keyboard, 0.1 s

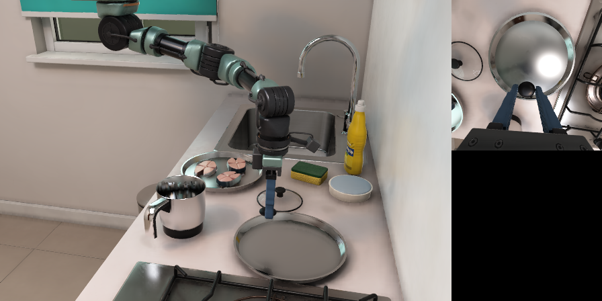R 93 500 807, -1 100 0, -11 0 -99, 37. Camera 603, 0 41 91, 100 1 0

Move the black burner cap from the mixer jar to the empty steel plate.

> d6 f19 s2 x10
